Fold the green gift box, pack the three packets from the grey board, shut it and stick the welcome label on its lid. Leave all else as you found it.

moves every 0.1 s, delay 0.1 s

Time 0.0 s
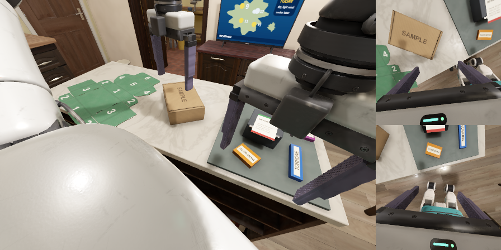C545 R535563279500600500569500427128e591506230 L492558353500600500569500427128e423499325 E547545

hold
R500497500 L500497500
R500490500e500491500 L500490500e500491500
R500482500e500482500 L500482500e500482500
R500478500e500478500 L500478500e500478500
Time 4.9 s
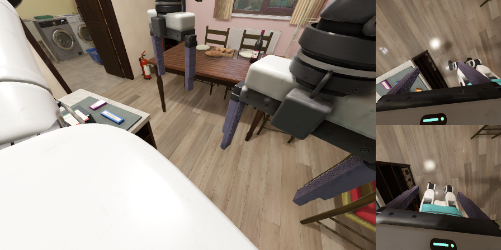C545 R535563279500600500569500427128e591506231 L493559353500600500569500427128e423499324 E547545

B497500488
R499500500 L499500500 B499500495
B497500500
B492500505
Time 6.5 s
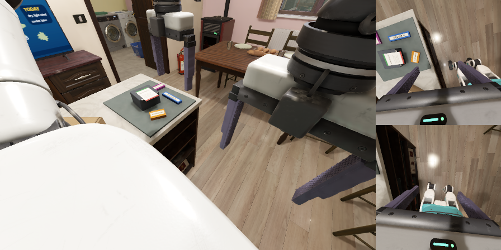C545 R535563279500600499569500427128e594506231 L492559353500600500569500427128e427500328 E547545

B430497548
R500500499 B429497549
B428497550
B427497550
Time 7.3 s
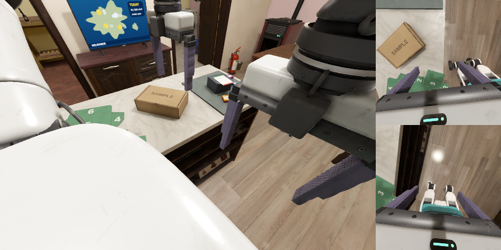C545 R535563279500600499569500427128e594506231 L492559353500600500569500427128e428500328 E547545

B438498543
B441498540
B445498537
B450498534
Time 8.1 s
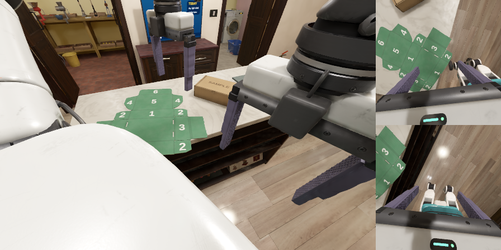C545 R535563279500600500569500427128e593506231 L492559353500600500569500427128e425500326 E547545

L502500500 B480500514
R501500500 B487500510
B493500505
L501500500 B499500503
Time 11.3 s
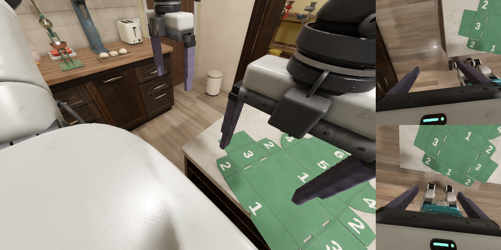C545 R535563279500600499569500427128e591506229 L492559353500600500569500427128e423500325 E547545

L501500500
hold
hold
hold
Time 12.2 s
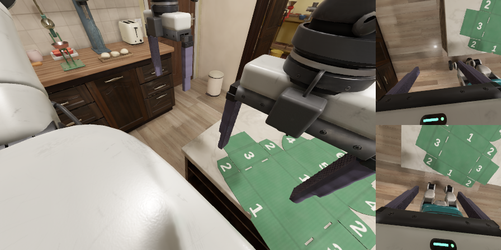C545 R533563280500600500571500430128e591506233 L488559352500600500571500430128e420500322 E545545

E392501
E369501
E359501
E363501
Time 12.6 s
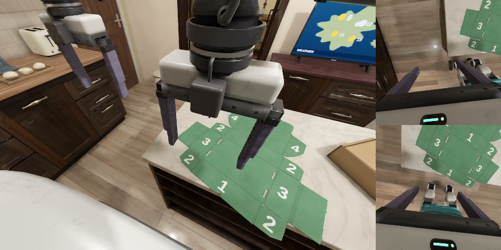C546 R507563288500600500595500469128e580506272 L435559333500600500595500469128e387500275 E518546

E379501
E407500
E443500
hold
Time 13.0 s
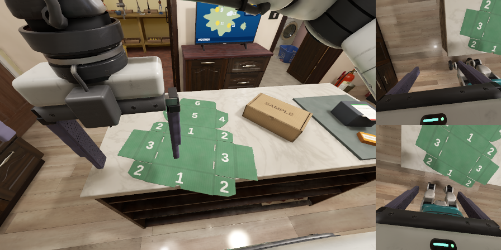C546 R479563283500600500598500519128e550506303 L393559287500600500598500519128e380499213 E489546

hold
hold
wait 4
L499500500
L495501499501500500500
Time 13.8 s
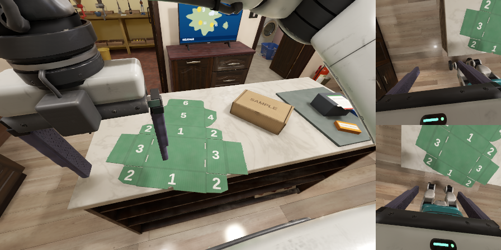C546 R475563281500600500597500525128e545506306 L390559280500600500597500524128e381499206 E486546

L489504498502500499500
L483506498504501499500e494512489
L478509497505501499500e493515485
L475512496505502499500e491521484
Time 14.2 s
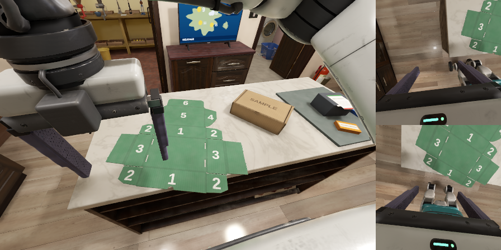C546 R475563281500600500597500525128e545506306 L386560279501600503597498524128e379503203 E486546

L473517497506503498500e490527484
L472523498507504498500e489533484
L474529499507505498500e489537486
L479534503507508498500e490541490
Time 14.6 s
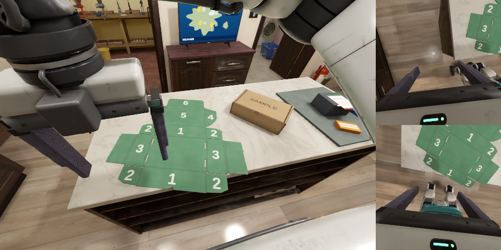C546 R475563281500600499597500525128e545506306 L374567278505599513598493519128e375515196 E486546

L485539509507511499500e491545496
L492543515507513499500e491550504
L500545523507516500500
L510546532507519501500e496550520
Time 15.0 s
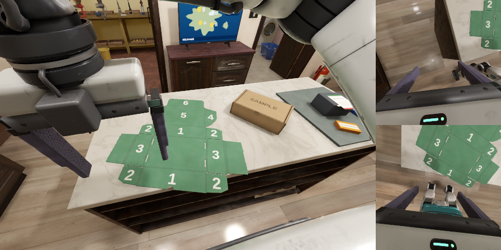C546 R475563281500600500597500525128e545506306 L367584281511597522599488503128e371535194 E486546

L520544539507522502500e499548529
L530537548508525504500e502542536
L539531553509527507500e506538543
L546523556510528509500e509531546
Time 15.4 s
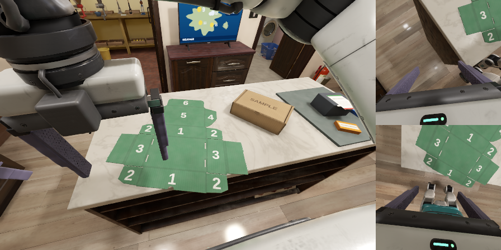C546 R475563281500600500597500525128e545506306 L376603298517595528595492469128e370555206 E486546

L552515558510530510500e511521549
L555506557510530512500e514514552
L556499555511530514500e516507551
L556493550511529515500e518502548
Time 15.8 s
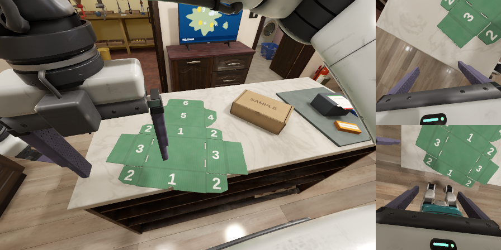C546 R475563281500600500597500525128e545506306 L398610323516593534571513431128e375566228 E486546

L554488545511527515500e519497545
L551485540511525515500e519493540
L546483533510523515500e518490535
L540483527509520514500e517489530
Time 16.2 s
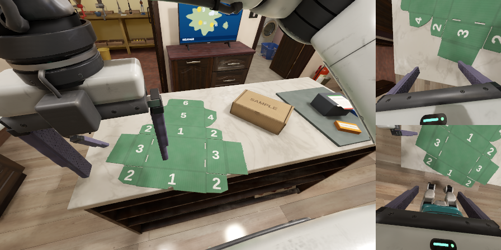C546 R475563281500600500597500525128e545506306 L421606343511590542531537413128e384565249 E486546

L534485522508516512500e515490524
L527488517507513510500e512491518
L520491512505510508500e509492513
L512494507503506505500
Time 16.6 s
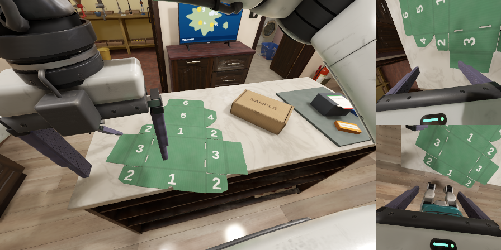C546 R475563281500600500597500525128e545506306 L437599353506586551499551414128e390560260 E486546

L505496503
hold
L500500500
hold
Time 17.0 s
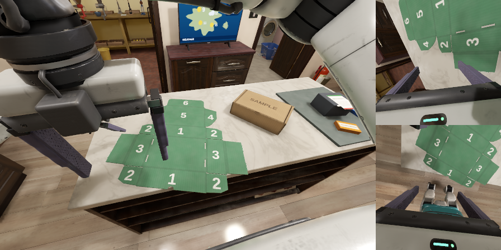C546 R475563281500600500597500525128e545506306 L440597355505585553492553415128e392559262 E486546

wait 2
R500501498499501501500
R499502495497503502500
R498502492494505503500e506500501
R497502489492507503500e509498501
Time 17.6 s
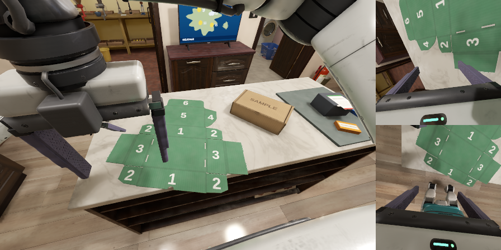C546 R475564280499600498597502523128e546507307 L440597355505585553492553415128e392559262 E486546

R497502485490509504500e511499502
R496502482488512506500e514501504
R495500479485514506500e517502504
R493498477482517506500e519502504
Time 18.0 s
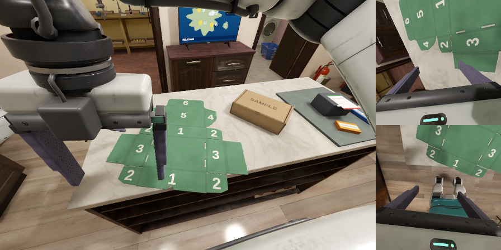C546 R474565274491598484599510508128e551507307 L440597355505585553492553415128e392559262 E486546

R491495476480519506500e521502503
R490490475477522506500e524503503
R489485476474524505500e526504503
R486480479472527505500e527505503
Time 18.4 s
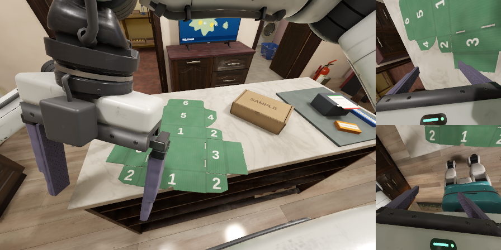C546 R470562263474588461595517475128e560507309 L440597355505585553492553415128e392559262 E486546

R483475484469529504500e528507502
R481469491467530504500e529508501
R479464501465532504500e530509500
R477462513462533503500e529509499
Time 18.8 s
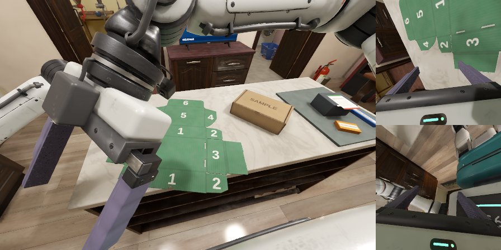C546 R463551256448563443574500433128e572509309 L440597355505585553492553415128e392559262 E486546

R477461526461534504500e527510498
R478462542461535504500e527512498
R483466557461536504500e526512497
R489473571461537505500e524512496
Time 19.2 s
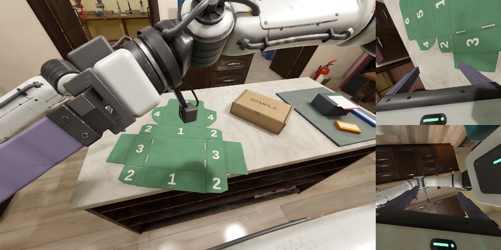C546 R453535267417528452534457416128e584513308 L440597355505585553492553415128e392559262 E486546

R497482582463538505500
R507495590464539503500
R518507593465539503500
R530520592467539502500
